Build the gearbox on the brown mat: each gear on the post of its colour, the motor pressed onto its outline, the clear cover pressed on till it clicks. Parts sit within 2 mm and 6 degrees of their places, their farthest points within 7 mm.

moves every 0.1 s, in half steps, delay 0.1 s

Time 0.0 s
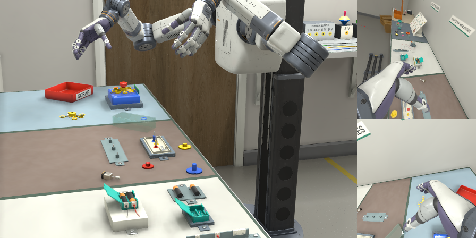C519 R425607759515562423402517495096t515488623i521606624m504606625r487607622l472604602e464616866 L495577651423563492473479594096t515512623i521394624m504394625r487393622l472396602e587589652

hold
B500502500
B500507500
B500514500
B500521500
B500528500
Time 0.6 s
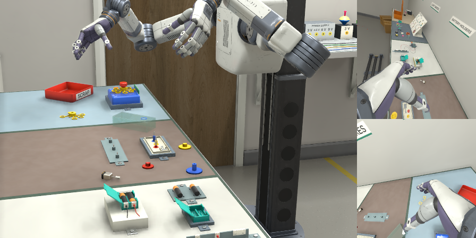C519 R426607754515562423402517495096t515488623i521606624m504606625r487607622l472604602e465616861 L496577647423563492473479594096t515512623i521394624m504394625r487393622l472396602e589589647

B500535500
B500542500
B500548500
B500553500
B500557501
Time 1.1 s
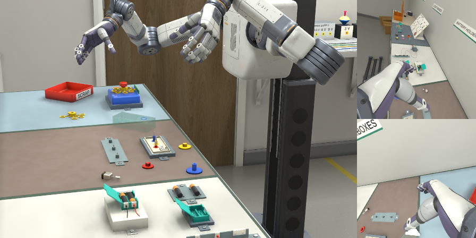C519 R432607732515562423402517495096t515488623i521606624m504606625r487607622l472604602e471616839 L502577625423563492473479594096t515512623i521394624m504394625r487393622l472396602e594589626

B500562501
B500565500
B500570500
B500571500
B501574500
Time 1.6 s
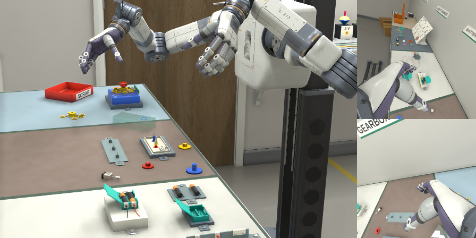C519 R441607699515562423402517494096t515488623i521606624m504606625r487607622l472604602e480616806 L511577591423563492473479594096t515512623i521394624m504394625r487393622l472396602e604589592

B501575500
B500575501
B500575501
B500574500
B500572500
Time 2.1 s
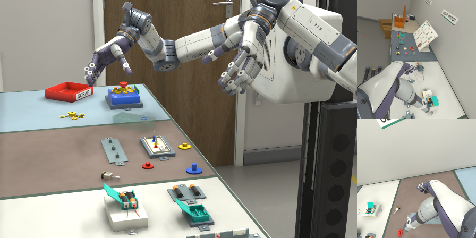C519 R452607660515562423402517494096t515488623i521606624m504606625r487607622l472604602e490616767 L521577553423563492473479594096t515512623i521394624m504394625r487393622l472396602e614589554

B500571500
B501568500
B501564500
B500561500
B500556500
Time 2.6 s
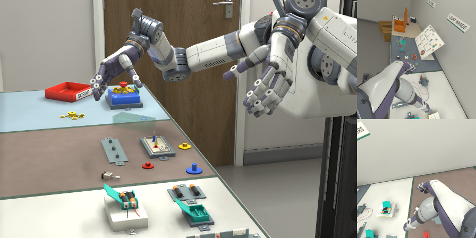C519 R460607626515562423402517494096t515488623i521606624m504606625r487607622l472604602e499616733 L530577519423563492473479594096t515512623i521394624m504394625r487393622l472396602e623589520

B500550500
B500545501
B500538501
B500532500
B500525500
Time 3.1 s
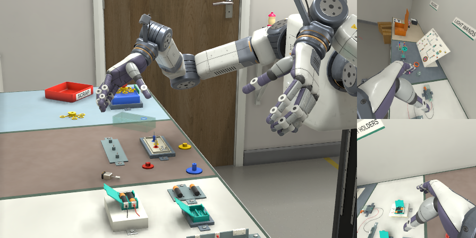C519 R466607604515563424402517494096t515488623i521606624m504606625r487607622l472604602e505616712 L536578497423563492472479594096t515512623i521394624m504394625r487393622l472396602e629589499

B500519500
B500511500
hold
hold
hold
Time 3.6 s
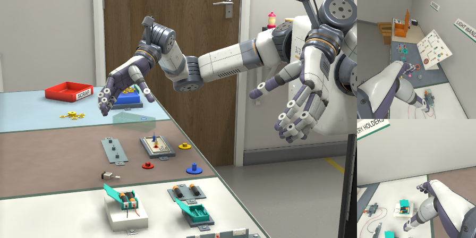C519 R468607599515562423402517494096t515488623i521606624m504606625r487607622l472604602e506616707 L538577492423563491472479594096t515512623i521394624m504394625r487393622l472396602e630589494

Rm500498500
Ri498500500m500481499r500489501l500498501
Ri496500500m500456485r500458494l502476507
Ri495500500m502446462r502437467l506446496
Rm502461457r503451448l507440468
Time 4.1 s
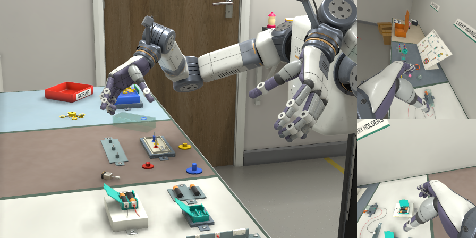C519 R468607600515562423402517494080t515488623i517606624m504560608r488560612l474575609e506616707 L538577492423563491472479594096t515512623i521394624m504394625r487393622l472396602e630589494

Ri498500500m502484470r502479458l505464455
Rl501490466
Rm500499494
Rt500501500i500499500m500500496r500501495l500501494
R501504503t500512501i500489501
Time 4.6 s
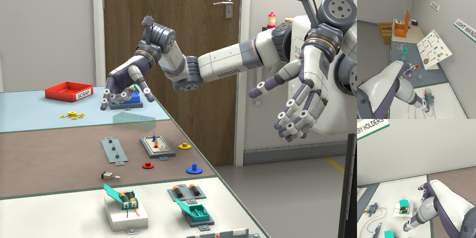C519 R468607600515562423402517494071t515488623i515605624m506544576r490540569l478538562e506616707 L538577492423563491472479594096t515512623i521394624m504394625r487393622l472396602e630589494

R504512508502500501500t500515501i500487501
R507526517506504502500t500513498i500485494
R513538526513510502500t500511492i500486486
R516548533521516505500t501512484i501487484
R521554536528518505500t501510485i501491489
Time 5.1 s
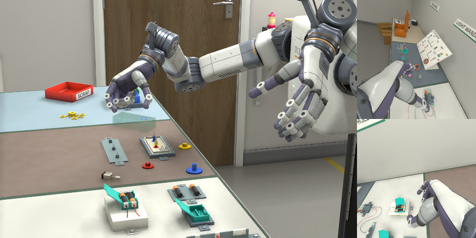C519 R470614604510568428401516501036t516511616i516579612m506544575r490540566l478539560e508617710 L538577492423563491472479594096t515512623i521394624m504394625r487393622l472396602e630589494

R522558539531520504500t499504492i500497496
R524556539532522503500t500504496i500498499
R523556538532522503500t499500501i500498500
R523558538533522501500t500504500i501494499m500500498r500500498l500500499
R521558536532520500500t500502499i500498500m500500499r500500499l501500500
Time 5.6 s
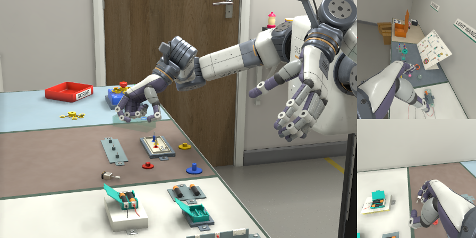C519 R475628614497585447403510522027t516517608i517573607m506544574r490540566l478539559e508617711 L538577492423563491472479594096t515512623i521394624m504394625r487393622l472396602e630589494

R521558536533522498500i500502500r500500501e492490490
R520560538533522498500m500500501r500500501e487472491
R518560537534522497500e481460489
R514562536532520496500e480456486
R512560532531520494500e480460479
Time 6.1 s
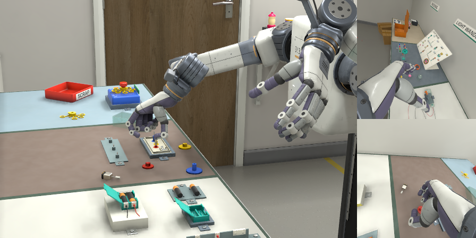C519 R479643624492596473409504541026t516519606i516575607m506544574r490540566l479539560e505611709 L538577492423563491472479594096t515512623i521394624m504394625r487393622l472396602e630589494

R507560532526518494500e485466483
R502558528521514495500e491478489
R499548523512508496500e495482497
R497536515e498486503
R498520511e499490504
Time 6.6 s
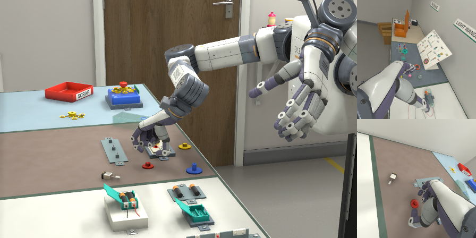C519 R480656631493599488413500550026t516519606i517575607m506544574r490540566l479539560e503605707 L538577492423563491472479594096t515512623i521394624m504394625r487393622l472396602e630589494

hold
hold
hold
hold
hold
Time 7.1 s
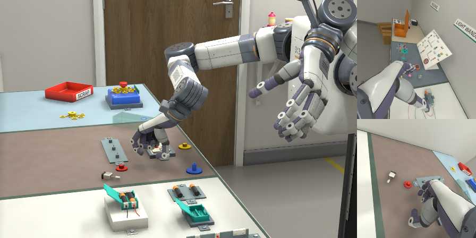C519 R480657632493599488413500550026t516519606i516575607m506544574r490540566l479539560e503605708 L538577492423563491472479594096t515512623i521394624m504394625r487393622l472396602e630589494

R500492500
R498482499e495478497
R497476498500502500500e492468494
R495476497500506500500e491466489
R489488495500512500500e490472479
R481498492500520500500e489472470
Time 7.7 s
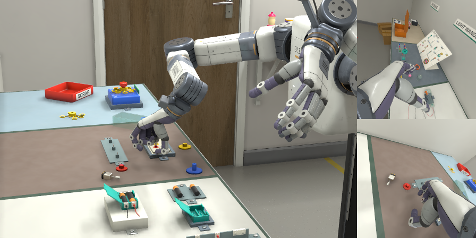C519 R479653631493599488415500552026t516519606i516575607m506544574r490540566l479539560e501599706 L538577492423563491472479594096t515512623i521394624m504394625r487393622l472396602e630589494

R475512490501526498500e488474465
R472518491500528500500e490480459
R479522495500524500500e493486468
R486520500500520500500e495492475
R492518504500512500500e497494486
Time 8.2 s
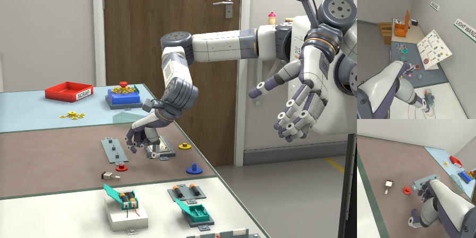C519 R474656630491599490427500568026t516519606i516575607m506544574r490540566l479539560e499594698 L538577492423563491472479594096t515512623i521394624m504394625r487393622l472396602e630589494

R495518507e498492492
hold
hold
hold
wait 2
R500492500
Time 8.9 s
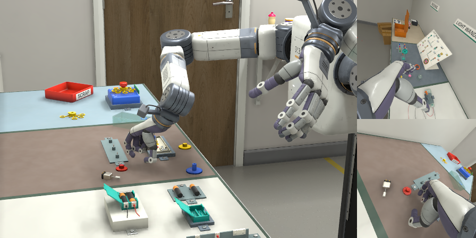C519 R473659630490599490429500571026t516519606i517575607m506544574r490540566l479539560e499593698 L538577492423563491472479594096t515512623i521394624m504394625r487393622l472396602e630589494

R500484500
R497474498500498500500
R492472497500494500500
R481476492500488500500
R470486487500482500500
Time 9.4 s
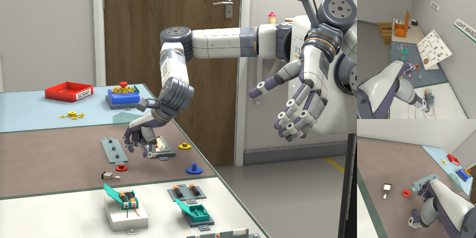C519 R472654630490599489427500568026t516519606i517575607m506544574r490540566l479539560e499590698 L538577492423563491472479594096t515512623i521394624m504394625r487393622l472396602e630589494

R461500483500474500500
R455512484500472500500
R461520490500474500500
R471522497500480500500
R484522501
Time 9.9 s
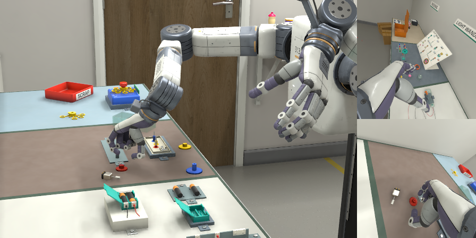C519 R463656627493599488414500552026t516519606i517575607m506544574r490540566l479539560e499590700 L538577492423563491472479594096t515512623i521394624m504394625r487393622l472396602e630589494

R492520504
R498514503
hold
hold
hold
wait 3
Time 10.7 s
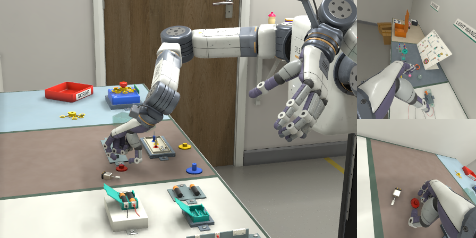C519 R462659627493599488414500551026t516519606i517575607m506544574r490540566l479539560e499591700 L538577492423563491472479594096t515512623i521394624m504394625r487393622l472396602e630589494

hold
R497508505
R496518509502498501500
R494528513
R496530509
R497526505
R501518503
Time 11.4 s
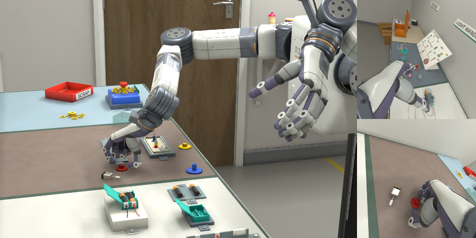C519 R461664629493599489413500550026t516519606i517575607m506544574r490540566l479539560e499594701 L538577492423563491472479594096t515512623i521394624m504394625r487393622l472396602e630589494

R500510500
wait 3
R500502500
R500504500
hold
R500504500t501500501
hold
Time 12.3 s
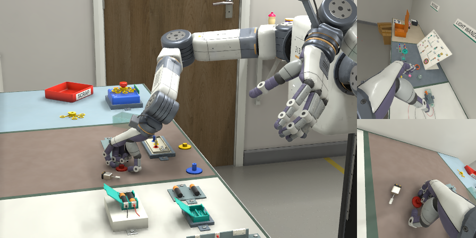C519 R461666629493599488413500550025t516519606i517575607m506544574r490540566l479539560e499594701 L538577492423563491472479594096t515512623i521394624m504394625r487393622l472396602e630589494

Rt501499501
hold
R500502500500502500500t501504500i500495500
R499500502
R499498502i501495500
Rt500502500i500495500
Ri501495500
Rt500503500i500495500
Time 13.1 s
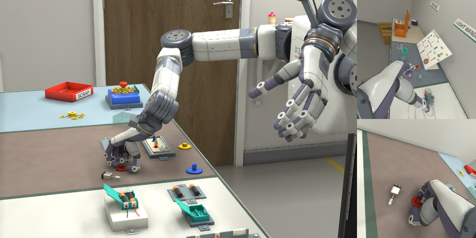C519 R461666630493599488414500551017t517523606i517567608m506544574r490540566l479539560e499594701 L538577492423563491472479594096t515512623i521394624m504394625r487393622l472396602e630589494

Rt501503500i501495500
Rt501504500i501495500
Rt500501499i500498499
Rt500504498i500496497m500500498r500500498l500500498
Rt500506497i501494496m500500497r500500497l500500497
R500498500m500500497r500500497
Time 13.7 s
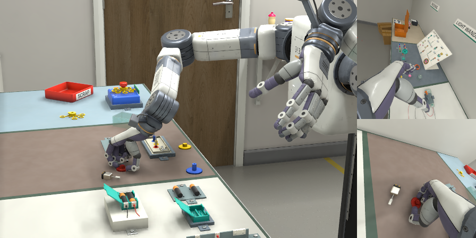C519 R461666630493599488414500551015t517525607i517566608m506544573r490540565l479539559e499594701 L538577492423563491472479594096t515512623i521394624m504394625r487393622l472396602e630589494

R500490500m500500497r500500497l501500497
R499480502500502500500t500504498i501493497m500500497r500500497
R503470507500510500500m500500497r500500497l501501498
R508466510500518500500m500500497r500500497l500500498
R511468515500528500500
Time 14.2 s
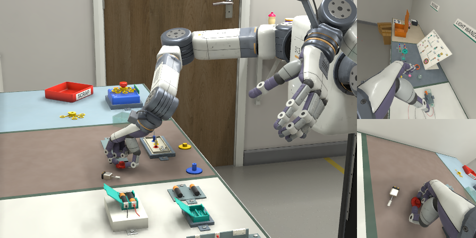C519 R461661630492599489416500554014t517526607i517566608m506544568r490540560l479540555e499592701 L538577492423563491472479594096t515512623i521394624m504394625r487393622l472396602e630589494

R512474518500536500500m500500497r500501497l500500498
R514480519500540500500
R514482519500540500500m500500497l500501499
R512484521500540500500
R514484522500540500500m500501498r499501499l500501499e498492489
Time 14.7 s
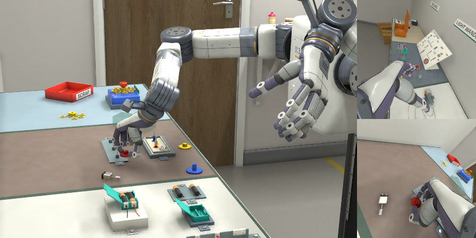C519 R464656635489599491435500576014t517526607i517566608m506544564r490541557l479540552e499592699 L538577492423563491472479594096t515512623i521394624m504394625r487393622l472396602e630589494

R514486522500540500500e497478491
R516486523501540498500e496466488
R516490523501540498500r500502499l500501499e496468488
R515488525500540500500e497472491
R515490525500540500500e500472493
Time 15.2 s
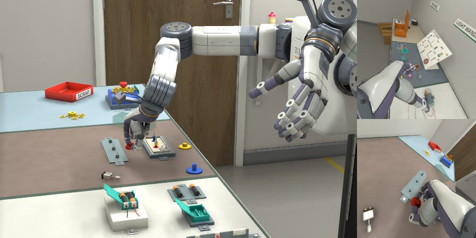C519 R468652640487599495464500593015t517526607i517566608m506545562r490543556l478541551e498586697 L538577492423563491472479594096t515512623i521394624m504394625r487393622l472396602e630589494

R515490525500540500500e500470493
R515492525501540498500e500472493
R515492525501540498500e501476496
R515490525500540500500e501472498
R516494526500540500500e502470497
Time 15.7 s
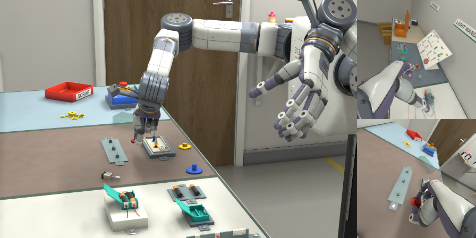C519 R471650647486599500497500600015t517526607i517566608m506545562r490543556l478542550e498579696 L538577492423563491472479594096t515512623i521394624m504394625r487393622l472396602e630589494

R515494525500540500500e503472499
R515494525500542500500e503474502
R516496526500542500500e503474502
R516498526500540500500e505470506
R516498526498540499500e504476505
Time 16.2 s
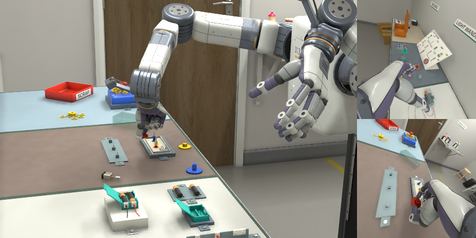C519 R475649653486599505531500595015t517526607i517566608m506545562r490543556l478542550e499572696 L538577492423563491472479594096t515512623i521394624m504394625r487393622l472396602e630589494

R516496526499540497500e504486512
R516498526501540498500
R515502527500540500500
R515504527500540500500
R515504525500540500500
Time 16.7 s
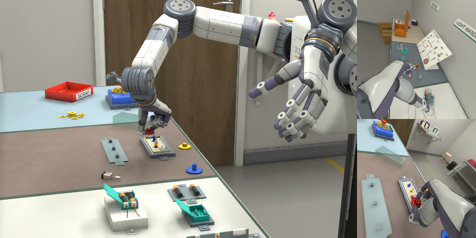C519 R479649659488599509560500580015t517526607i517566608m506545562r490543556l478542550e500571701 L538577492423563491472479594096t515512623i521394624m504394625r487393622l472396602e630589494

R515506525500540500500
R515508525500540500500
R515514525500536500500
R513522524500532500500
R510530517500522500500
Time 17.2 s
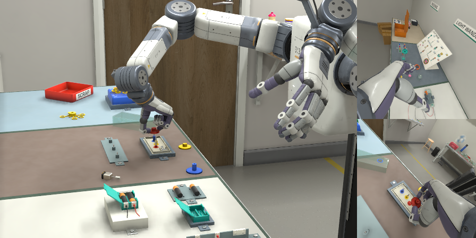C519 R483651665492599512582500557015t517526607i517566608m506545562r490543556l478542550e501574708 L538577492423563491472479594096t515512623i521394624m504394625r487393622l472396602e630589494

R506534512498512499500
R502524504
R500514500
hold
hold
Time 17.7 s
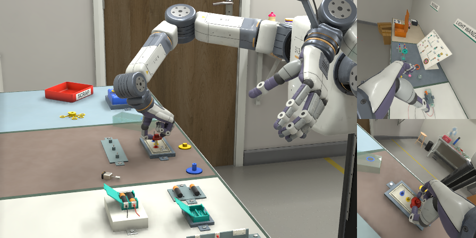C519 R484657667493599512587500550015t517526607i517566608m506545562r490543556l478542550e501577710 L538577492423563491472479594096t515512623i521394624m504394625r487393622l472396602e630589494

R500500500t499505497
hold
hold
R498500499
R498502496
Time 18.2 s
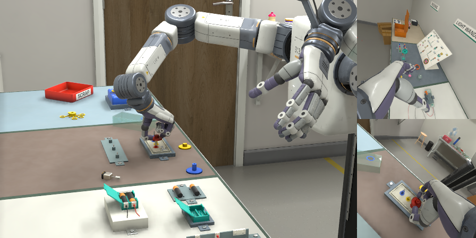C519 R484657667493599512586500550015t516526607i517566608m506545562r490543556l478542550e501577710 L538577492423563491472479594096t515512623i521394624m504394625r487393622l472396602e630589494

R498506496
R499508497
R500512500
R500514500
R500516500
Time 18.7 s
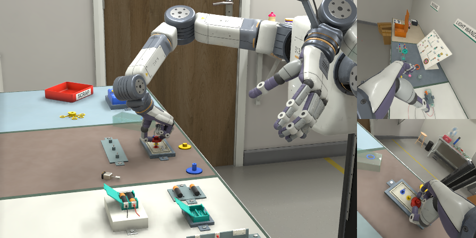C519 R483658667493599512586500550015t516526607i517566608m506545562r490543556l478542550e501578709 L538577492423563491472479594096t515512623i521394624m504394625r487393622l472396602e630589494

R500516500
R500512500
R500508500
hold
R500502500
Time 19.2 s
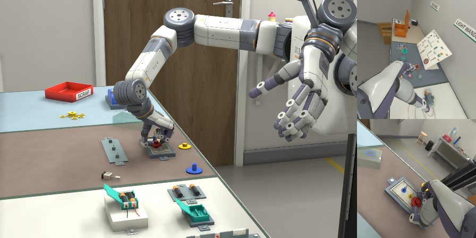C519 R484661666493599512586500550015t516526607i517566608m506545562r490543556l478542550e501579708 L538577492423563491472479594096t515512623i521394624m504394625r487393622l472396602e630589494

hold
hold
R500502500t500502499i501496499
Rt500499500i500499500
Rt500498500i500502500
Rt499496501i499504500
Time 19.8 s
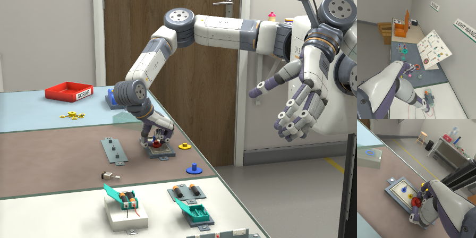C519 R484662666493599512586500550015t516525607i517566608m506545562r490543556l478542550e501580708 L538577492423563491472479594096t515512623i521394624m504394625r487393622l472396602e630589494

Rt499497500
Rt500498500
hold
R500496500t498491501i499508500m500499504r500498504l500499503
R500484500t497490501m500499506
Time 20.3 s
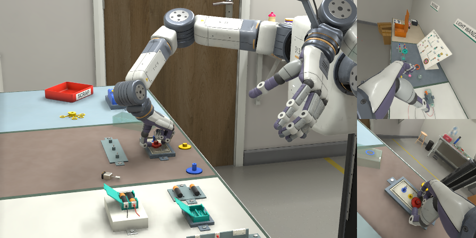C519 R484662666493599512586500550023t516521607i517572608m506545563r490543557l478541551e501579708 L538577492423563491472479594096t515512623i521394624m504394625r487393622l472396602e630589494

R502472501502498501500t498490500m500500506r500498507l501498506
R504466501503492502500t502499499m500500506l501499503e503474502
R514470500505482503500t502502499i500500499m500500505r500500504e502470497
R522474500508472506500t502503499m500499504r500500502l500500502
R530482502512466508500r500500502
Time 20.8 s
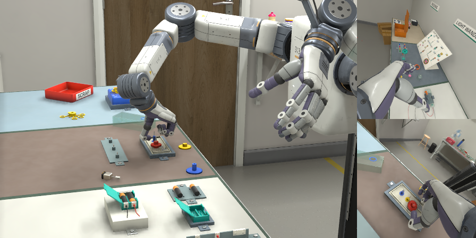C519 R486655667489598514581501559030t516516607i516577607m506544573r490541564l478540557e501574708 L538577492423563491472479594096t515512623i521394624m504394625r487393622l472396602e630589494

R534486504512464511500r500500502
R538492505512462511500m500500501l501500502
R538496505511462512500
R540500506509462511500
R539502507508462513500
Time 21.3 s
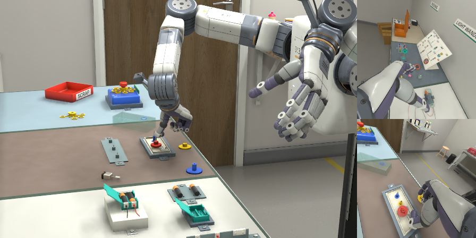C519 R494653668475595517558501581029t516516607i516577607m506543574r490541566l479540559e502570706 L538577492423563491472479594096t515512623i521394624m504394625r487393622l472396602e630589494

R539506507508462513500
R538512509508462513500
R533516508506464512500
R528518509505470511500
R520522509504478508500
